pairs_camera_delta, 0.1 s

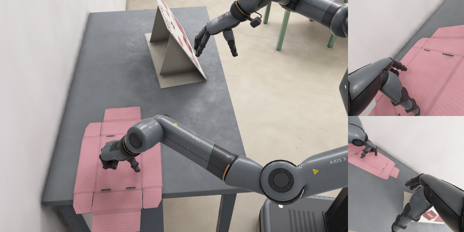R 137 -208 1026, 3 69 72, -99 -8 12, 96, tips 17 -13 122, 29 106 124, 6 107 125, -18 107 121. L -171 152 989, 1 69 73, 96 19 -19, 68, tips 17 11 123, 29 -103 125, 6 -44 75, -13 -40 67. Base. Camera 845, -3 -69 -72

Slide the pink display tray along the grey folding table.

R: position x=+0 y=+0 z=+0 | L: position x=+0 y=+10 z=+11 grip=+1 thumb thumb_x=+0 thumb_y=+0 thumb_z=+0 index index_x=+0 index_y=+0 index_z=+0 middle middle_x=+0 middle_y=+0 middle_z=+1 ring ring_x=+0 ring_y=+0 ring_z=+0 | base forward=+0 left=+0 turn_left=+0.0
